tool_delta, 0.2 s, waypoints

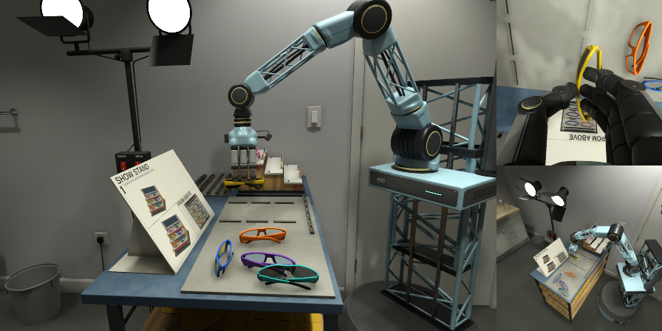R -23 276 1064, 0 100 -8, 1 -8 -100, 1, tips 0 -14 176, 30 13 178, 0 10 178, -30 12 178. Base. Camera 452, -1 22 98, 100 3 0

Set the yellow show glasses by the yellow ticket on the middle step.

R522443483501498529499t500509497i500496499m500497499r500495498 B500500500
